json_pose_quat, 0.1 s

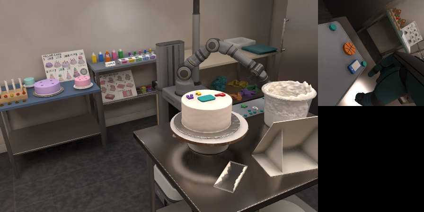R 435 412 104, 19 1 -98, -6 100 0, 24, tips 13 14 104, 13 64 105, 5 36 62. Base. Camera 1787 -978 895, -83 37 -42, 43 90 -4
{"arm": {"position": [0.435, 0.412, 0.104], "rotation": [0.093, -0.032, 0.995, 0.001], "gripper": 0.024, "thumb": [0.013, 0.014, 0.104], "index": [0.013, 0.064, 0.105], "middle": [0.005, 0.036, 0.062]}, "base": [0.000, 0.000, 0.000]}

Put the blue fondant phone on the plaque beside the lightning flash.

{"arm": {"position": [0.430, 0.465, 0.076], "rotation": [0.096, -0.029, 0.995, 0.004], "thumb": [0.013, 0.015, 0.104], "middle": [0.005, 0.037, 0.062]}}
